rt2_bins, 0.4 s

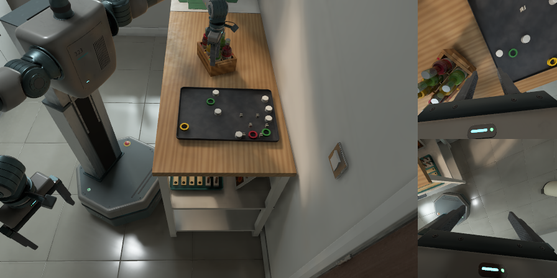R 415 -551 1151, 0 0 -100, 0 -100 0, 128. L 444 433 1037, -1 0 -100, 18 -98 0, 58. Base. Camera 903 -629 1941, -24 54 -80, 89 45 4

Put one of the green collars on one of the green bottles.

0 128 128 128 128 128 128 0 148 78 77 128 127 124 140 128 128 128
